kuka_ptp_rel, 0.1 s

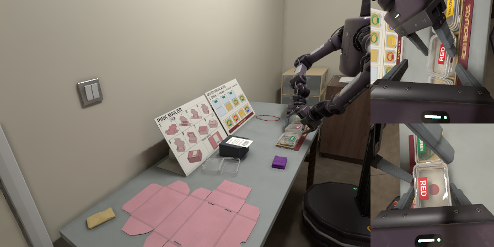R joints 53 24 -95 104 -36 -31 69, 350 119 50, 15 55 -82, 96 -28 -1, 78. L joints 60 81 -125 127 16 -10 -20, 344 162 79, 53 -57 -63, -67 18 -72, 110. Torso joints 797. Base. Camera 428 1452 605, 38 -85 -36, -92 -37 -11

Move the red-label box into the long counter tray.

R: PTP_REL {A1 0.05, A2 0.74, A3 0.06, A4 0.26, A5 0.10, A6 0.41, A7 -0.32}
R: GRIP(71.5)
L: PTP_REL {A1 0.04, A2 -1.11, A3 0.41, A4 -0.30, A5 -0.10, A6 -0.80, A7 0.59}
